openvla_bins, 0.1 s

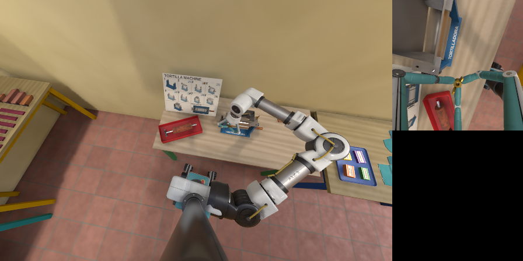R 218 -17 890, 2 36 93, -43 84 -32, 13, tips 0 -13 167, 11 7 167, -11 6 167. Base. Camera 1019, 0 -36 -93

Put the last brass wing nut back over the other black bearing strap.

129 119 136 128 128 127 0 128 128 128 128 128 128 128 128 128 128 128 128
